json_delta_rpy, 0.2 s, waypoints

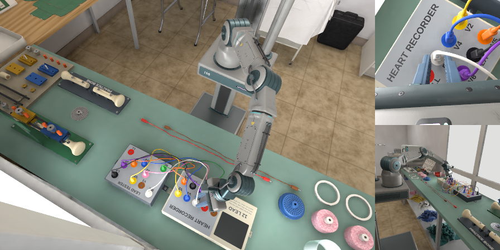R 761 197 88, 33 -42 -84, -78 -62 0, 22. Base. Camera 951 208 958, -46 -22 -86, -49 87 5

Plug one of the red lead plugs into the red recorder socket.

{"arm": {"position": {"x": -4.5, "y": 5.2, "z": 16.8}, "rotation": {"roll": -0.5, "pitch": -0.1, "yaw": 0.0}}}
